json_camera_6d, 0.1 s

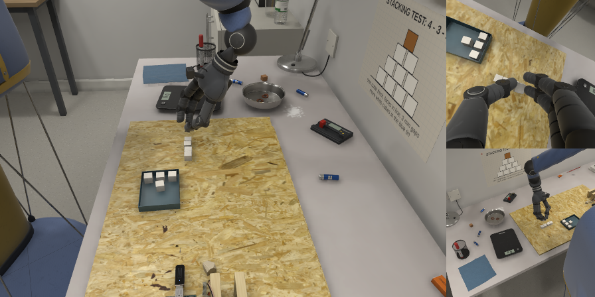R -95 -75 954, -52 69 50, -34 -70 62, 12, tips 0 -18 176, 15 14 176, -15 18 178. Base. Camera 613, 0 -80 -60
{"arm": {"position": [-0.095, -0.075, 0.954], "rotation": [-0.787, -0.151, -0.598, -0.339, -0.704, 0.624], "gripper": 0.012, "thumb": [0.000, -0.018, 0.176], "index": [0.015, 0.014, 0.176], "middle": [-0.015, 0.018, 0.178]}, "base": [0.000, 0.000, 0.000]}

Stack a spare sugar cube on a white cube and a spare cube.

{"arm": {"position": [-0.092, -0.078, 0.959], "rotation": [-0.795, -0.151, -0.588, -0.328, -0.708, 0.626], "gripper": 0.000, "thumb": [0.000, -0.015, 0.175], "index": [0.015, 0.015, 0.177], "middle": [-0.015, 0.013, 0.177]}, "base": [0.000, 0.000, 0.000]}
